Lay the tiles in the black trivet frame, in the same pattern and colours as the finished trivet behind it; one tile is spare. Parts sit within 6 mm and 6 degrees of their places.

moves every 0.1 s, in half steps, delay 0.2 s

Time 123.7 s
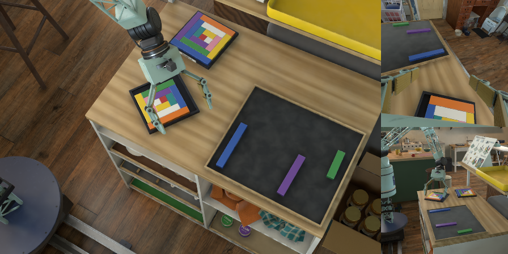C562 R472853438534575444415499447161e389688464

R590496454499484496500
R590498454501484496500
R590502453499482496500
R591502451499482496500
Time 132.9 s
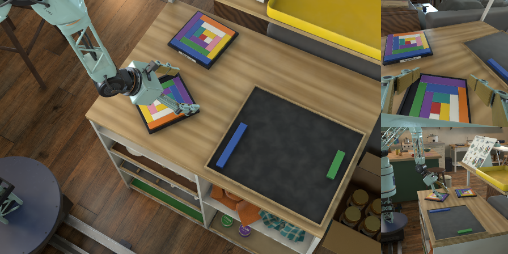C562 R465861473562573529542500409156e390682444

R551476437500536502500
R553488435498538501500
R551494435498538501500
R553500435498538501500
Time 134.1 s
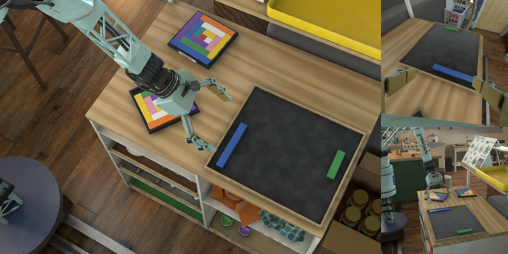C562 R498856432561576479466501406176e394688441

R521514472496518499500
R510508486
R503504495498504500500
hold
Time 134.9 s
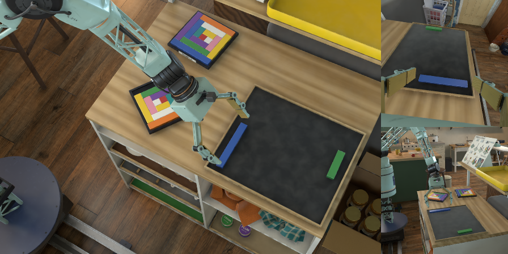C562 R504860423556576468450500413176e399695441

R507528496499498498500
R502514499
hold
hold
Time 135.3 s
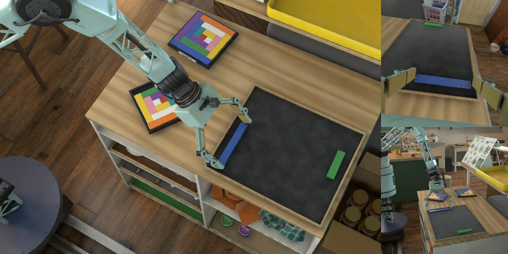C562 R506868422556576467450500413176e402701441

hold
R500502500500500500492
hold
hold
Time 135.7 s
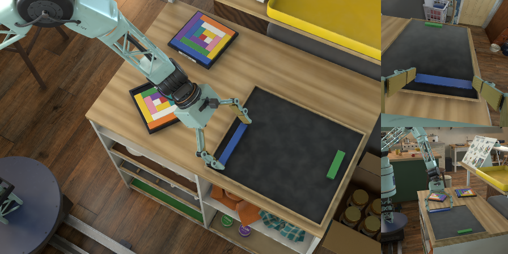C562 R506868422557576468451500413176e402701441

hold
R500496500
R500480502
R494462507500502500500
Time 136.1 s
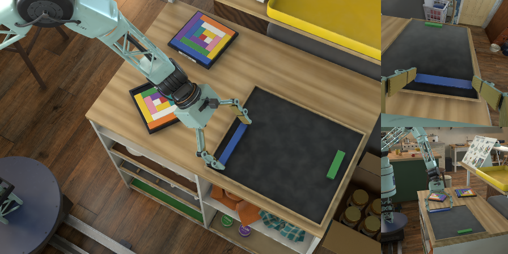C562 R506868422557576468451500413174e402701441

R471452526502508500500
R450450545500514500500
R432460559498518501500
R426474566498520501500
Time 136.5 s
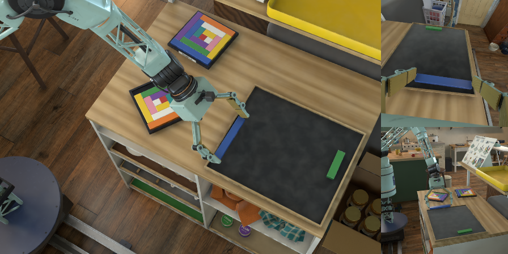C562 R500858427556576466447502415174e396692446

R423486569498522501500
R420490571499522504500
R420496573499520504500
R420500571499520504500
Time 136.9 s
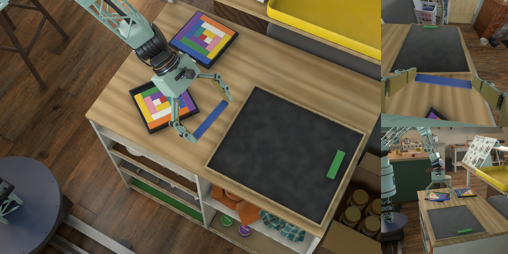C562 R484854442551575458435501424174e388686461

R420502571500522502500
R420504571499522504500
R420508573499520504500
R420510573499520504500
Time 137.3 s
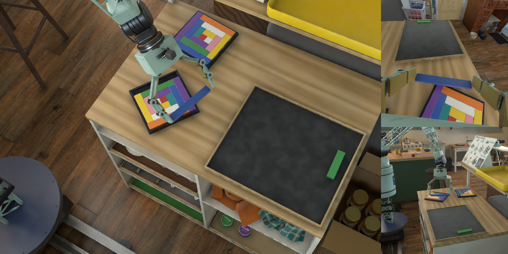C562 R467854457543575451424501435174e382685477

R420512571500522502500
R421516569500522502500
R426520566501518502500
R433520560501516502500
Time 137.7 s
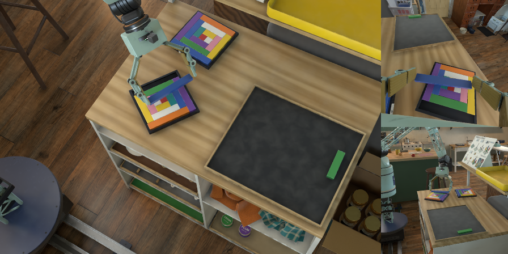C562 R449856473535575444415501447174e375687493

R450516543501514504500
R470512528501510504500
R486506513
hold
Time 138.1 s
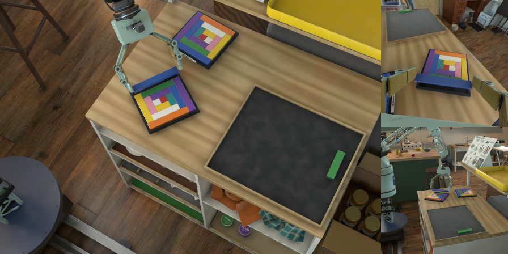C562 R439859482530575441411500455174e371690501

hold
hold
R500514500
R502528500
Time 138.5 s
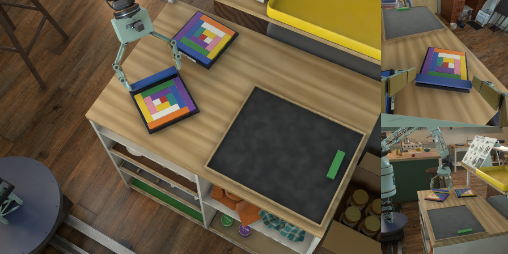C562 R438860483528576441410500456174e371690502

R502530500
R502518500
R503508497500498498500
R504504493501498496500
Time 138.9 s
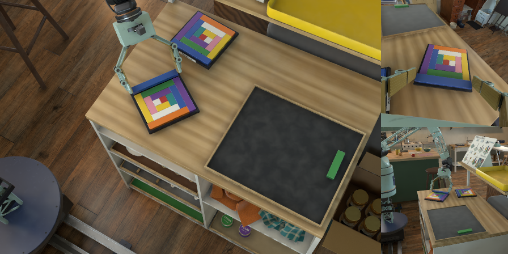C562 R438865483528576441410500456174e373695503

R501504494503500497500
R499506498503500497500
R497504497
R495502497
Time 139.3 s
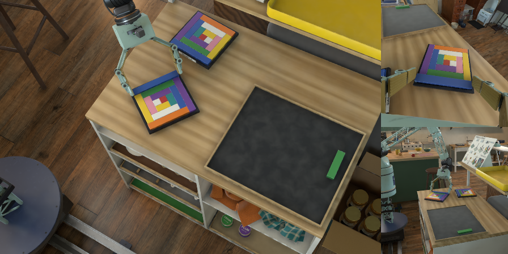C562 R438867482531576442410503456174e374695503

R497504497500502502500
R500506500497502503500
R500506500497500503500
R500506500
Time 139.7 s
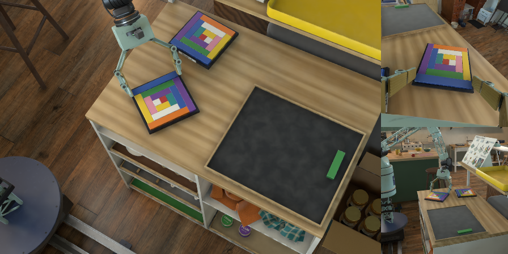C562 R438868482529576442410501456174e374696503

R500504500500500500500
R500502500
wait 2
R500502500500500500510
hold
R500494500
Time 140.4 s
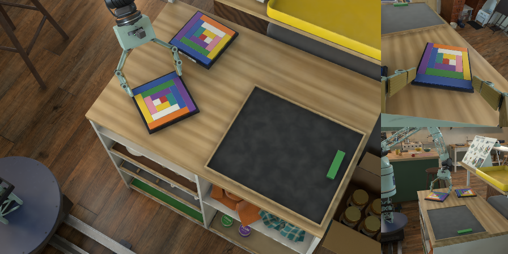C562 R438868482529575441410500456174e374697504

R502474500
R500452494
R494434482
R490428465
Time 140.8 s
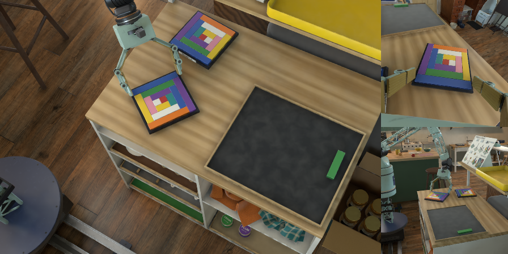C562 R438864482529575441410500456176e373692502

R487430445
R484436432
R481436427
R482440432
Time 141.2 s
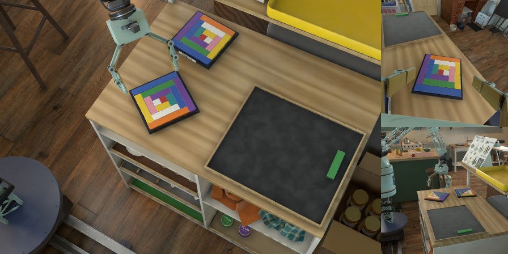C562 R436849472529576442410500456176e367677492

R485446436
R488458450
R492470465
R497484481
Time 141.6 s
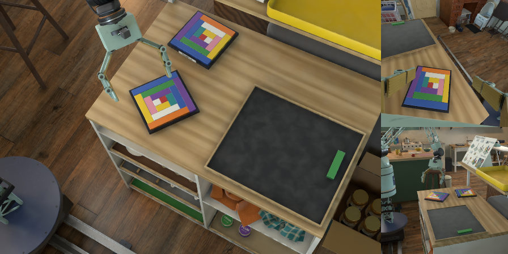C562 R432836458529576442410501455176e362665480

hold
hold
hold
hold
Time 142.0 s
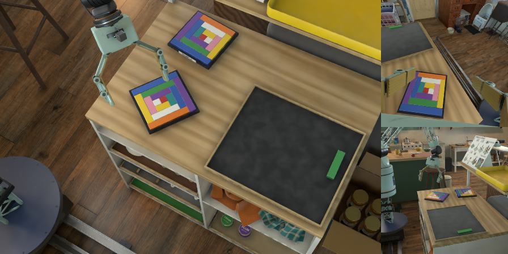C562 R431833454529576442410500456176e362663478

hold
hold
hold
hold
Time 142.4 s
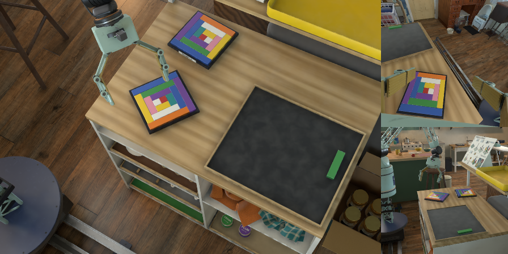C562 R431833454529575441410500456176e362664479

hold
hold
hold
hold
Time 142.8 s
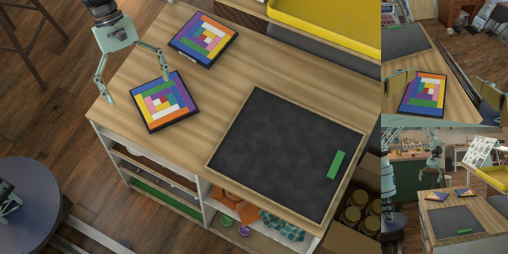C562 R431833454529575441410500456176e362664479

hold
hold
hold
hold
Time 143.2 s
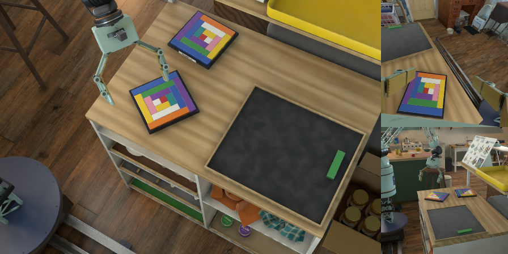C562 R431833454529575441410500456176e362664479

done
